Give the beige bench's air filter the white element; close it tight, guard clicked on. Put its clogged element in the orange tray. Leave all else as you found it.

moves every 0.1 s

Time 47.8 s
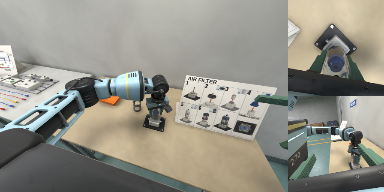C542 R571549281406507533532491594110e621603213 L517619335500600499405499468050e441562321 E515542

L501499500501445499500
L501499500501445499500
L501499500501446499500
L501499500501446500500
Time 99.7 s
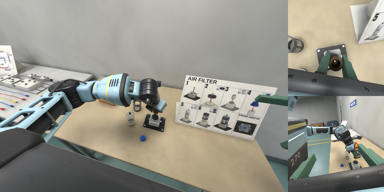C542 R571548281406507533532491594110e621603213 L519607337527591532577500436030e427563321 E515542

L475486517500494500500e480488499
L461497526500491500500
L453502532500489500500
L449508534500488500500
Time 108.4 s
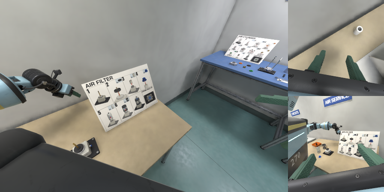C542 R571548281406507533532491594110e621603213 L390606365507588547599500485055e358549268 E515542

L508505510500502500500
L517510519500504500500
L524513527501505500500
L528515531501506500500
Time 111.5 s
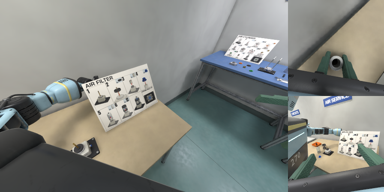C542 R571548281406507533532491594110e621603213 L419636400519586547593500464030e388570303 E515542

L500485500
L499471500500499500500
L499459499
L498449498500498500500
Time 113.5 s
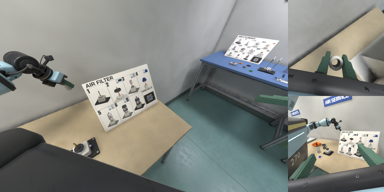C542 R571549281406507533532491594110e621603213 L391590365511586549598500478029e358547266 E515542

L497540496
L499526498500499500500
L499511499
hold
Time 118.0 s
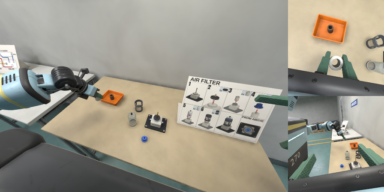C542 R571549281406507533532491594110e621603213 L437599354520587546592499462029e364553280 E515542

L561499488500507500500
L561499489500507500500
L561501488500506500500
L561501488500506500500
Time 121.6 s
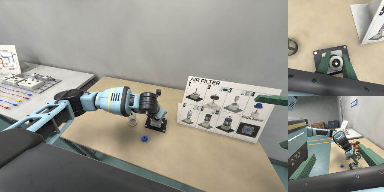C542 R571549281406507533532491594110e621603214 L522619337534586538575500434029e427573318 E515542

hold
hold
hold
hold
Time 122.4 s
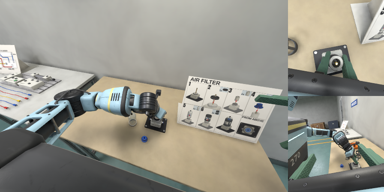C542 R571548281406507533532491594110e621603213 L522620336534586538575500434029e427573318 E515542

L500504500
L500504500
hold
hold
L500500500500500500500
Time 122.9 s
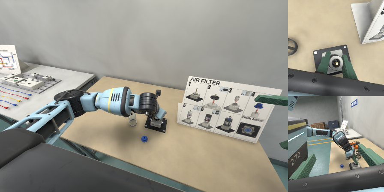C542 R571549281406507533532491594110e621603213 L522620336534586538575499434029e426574318 E515542

hold
hold
hold
L500500500500500500517
hold
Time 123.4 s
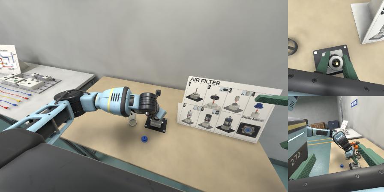C542 R571548281406507533532491594110e621603213 L522620336534586538575499434039e426574318 E515542

hold
hold
L500498500
L500489500
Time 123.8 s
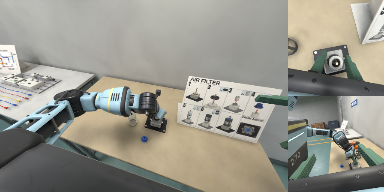C542 R571548281406507533532491594110e621603213 L522619336534586538575499434046e426573318 E515542

L500478499500500501500
L499471498498499501505
L497472494496499502500
L489486485493498505497
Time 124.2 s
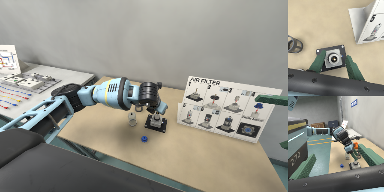C542 R571548281406507533532491594110e621603213 L520608334531589535576499435051e427568320 E515542

L481501475489496508500
L474514466485494510500
L470523460483493512500e495506498
L469528459483493513500e495508497
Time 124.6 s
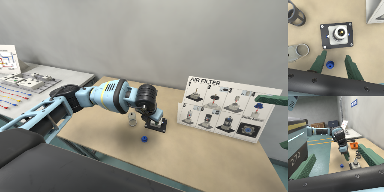C542 R571549281406507533532491594110e621603213 L509614319514598516582498442049e426569319 E515542

L472526463484494513500
L478521471487495510500
L485516480491496507500
L492508490495498504500
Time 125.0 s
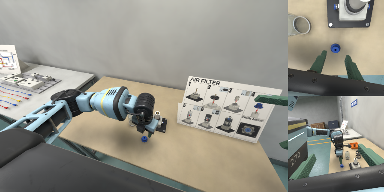C542 R571549281406507533532491594110e621603213 L500623308500600500585500448049e424573318 E515542

hold
hold
L500502500500500500492
L500510500
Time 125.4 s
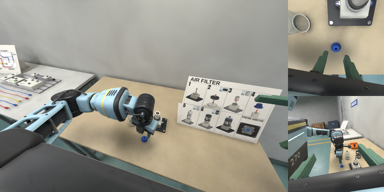C542 R571549281406507533532491594110e621603213 L500623308499600499585500448040e424574318 E515542

L500520500
L500527500
L500528500
L500522500
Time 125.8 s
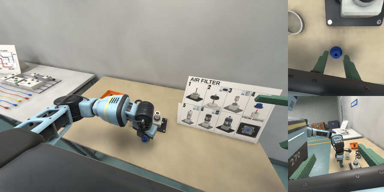C542 R571549281406507533532491594110e621603213 L500635308499600499585500448041e424579316 E515542

L500515500
L500507500
hold
hold
L499500500500500500460
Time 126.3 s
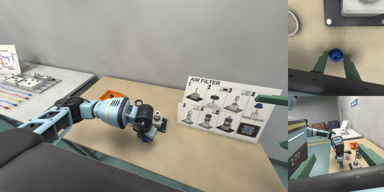C542 R571549281406507533532491594110e621603213 L500637308500600499585500448041e424580315 E515542

hold
L500500500
hold
L501498500
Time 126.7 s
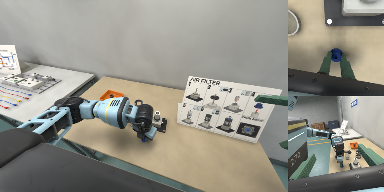C542 R571549281406507533532491594110e621603213 L500637308500600499585500448023e424580315 E515542

L501489500500495500500
L501478501500488500500
L503467505500475500500
L507460510500461500500
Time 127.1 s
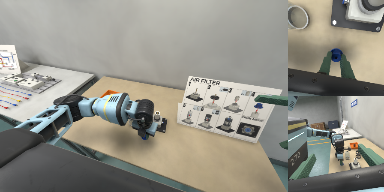C542 R571549281406507533532491594110e621603213 L501628309500600499594500466023e424578316 E515542

L512458516500454500500e515482509
L517461522500452500500e518471511
L521464528500450500500e521469510
L523468531500450500500e523468508
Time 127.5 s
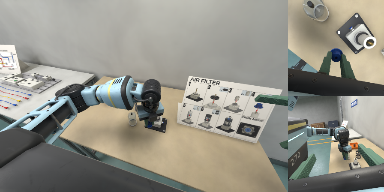C542 R571548281406507533532491594110e621603214 L508611318500600500593500537023e432567320 E515542

L524475532500452500500e525476506
L523478532501456500500
L519484526500465500500
L514489519501475499500
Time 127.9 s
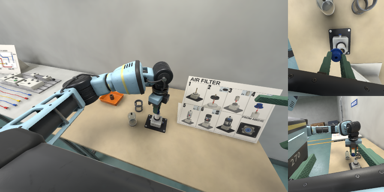C542 R571548281406507533532491594110e621603213 L517601331499600499552501586023e442559321 E515542

L507496510501487500500
L502499503500496500500
hold
hold
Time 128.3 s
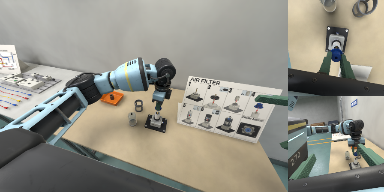C542 R571548281406507533532491594110e621603213 L519600333500600499541501591023e445558321 E515542

L500504500500491500500
L501508500500482500500
L501512500500482500500
L501513500500487500500
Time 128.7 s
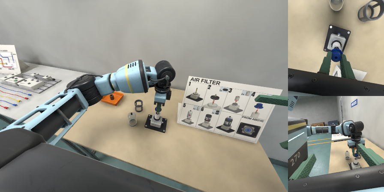C542 R571548281406507533532491594110e621603213 L520603333500600499522501597023e445560321 E515542

L501512501501493500500
L500510500
L500506499500500500500
L500502500
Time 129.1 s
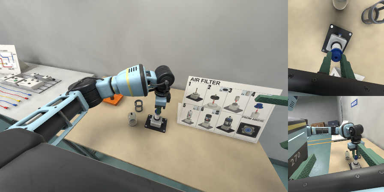C542 R571548281406507533532491594110e621603213 L520608333500600500516500599023e445563321 E515542

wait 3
L500500500
L500501500
L500503500
L500505500
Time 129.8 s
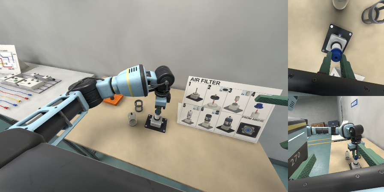C542 R571548281406507533532491594110e621603213 L520608333500600500516501599023e445563321 E515542

L500505500
L500505500
L500505500
L500504500
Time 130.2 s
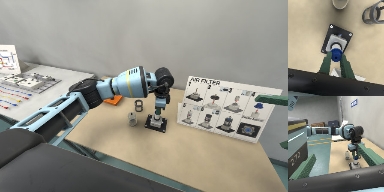C542 R571548281406507533532491594110e621603213 L520610333500600500516500599023e445564321 E515542

hold
L500500500
hold
hold
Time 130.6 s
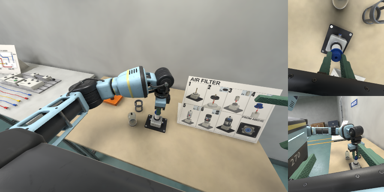C542 R571549281406507533532491594110e621603213 L520610333500600500516501599023e445564321 E515542

hold
hold
hold
L501500500500523500500
L501500500500546500500
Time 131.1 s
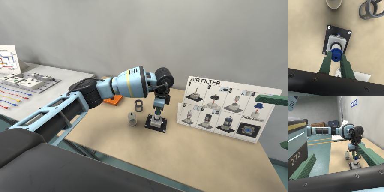C542 R571548281406507533532491594110e621603213 L520610333500600500539501592023e445563321 E515542

L501500500500554500500
L501500500500555500500
L501500501500555500500
L501500501500555500500
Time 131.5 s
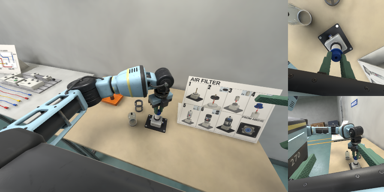C542 R571548281406507533532491594110e621603213 L520610333500600500590501543023e444561321 E515542

L501500501500555500500
L502500501500555500500
L502500501500555500500
L502500501500555500500
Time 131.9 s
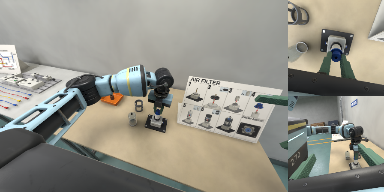C542 R571548281406507533532491594110e621603213 L520610333499600499589500454023e444559321 E515542

L503500501500555500500
L503500501500555500500
L503500501500556499500
L503500501500556499500
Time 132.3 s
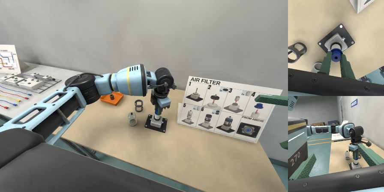C542 R571548281406507533532491594110e621603213 L519610333499600499525499403023e444558322 E515542

L504500500500555499500
L504500500500555499500
L504500500500556499500
L504500499500556499500
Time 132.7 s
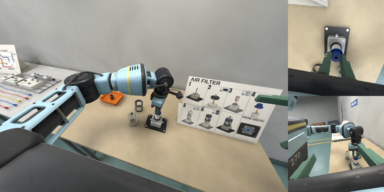C542 R571548281406507533532491594110e621603213 L519610334499600500445499416023e444556322 E515542

L504500499500555499500
L503500499499555500500
L503500499499555500500
L503500499500556500500
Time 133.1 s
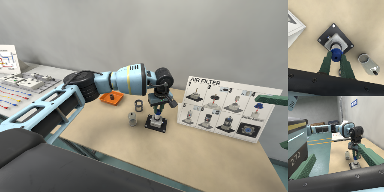C542 R571548281406507533532491594110e621603213 L519610334499600500401499483023e444555322 E515542

L503500498500556500500
L502500498499556500500
L502500498499555500500
L502500498499555500500
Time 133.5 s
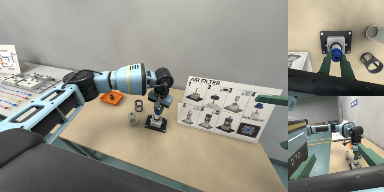C542 R571548281406507533532491594110e621603213 L520610334500600500421500562023e444555322 E515542

L502500499500555500500
L501500499500552500500
L501500499500532500500
L501500499500511500500
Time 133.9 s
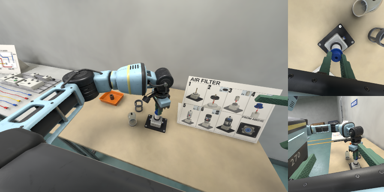C542 R571548281406507533532491594110e621603213 L520610333500600499470501595023e444554322 E515542

L501500499500502500500
hold
L501500499500500500514
L501500499500500500509
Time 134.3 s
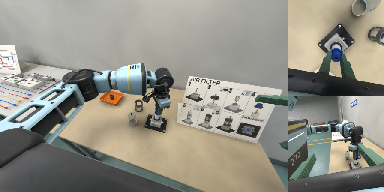C542 R571548281406507533532491594110e621603213 L520610333500600499471501596031e444554322 E515542

hold
hold
L500500501500496500500
L500500501500477500500
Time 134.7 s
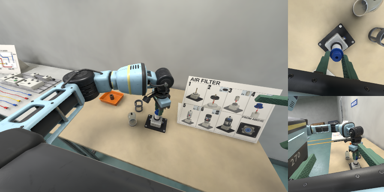C542 R571548281406507533532491594110e621603213 L520610333500600499464501593032e444554322 E515542

L500500500500456500500
L500500500500447500500
L499500500500445500500
L499500500500445500500
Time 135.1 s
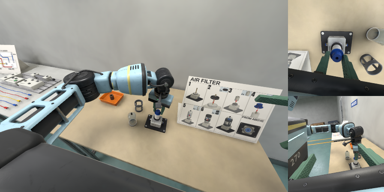C542 R571548281406507533532491594110e621603213 L520610333500600500413500550032e444555322 E515542

L500500500500445500500
L501501500500445499500
L500501500500445499500
L499500500500445500500e500499500
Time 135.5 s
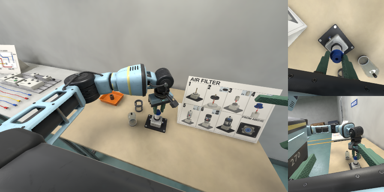C542 R571548281406507533532491594110e621603213 L520610333500600500409500460032e444556322 E515542

L500499500500445500500
L501500500500445500500
L500501500500445500500
L500500500500445500500
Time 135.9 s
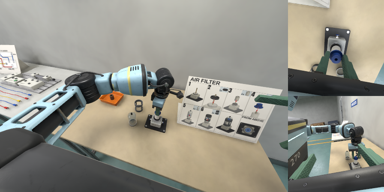C542 R571549281406507533532491594110e621603213 L520610333499600500468499405032e444557322 E515542

L500500500500445499500
L500500500500445499500
L499500500500445500500
L500500500500445500500
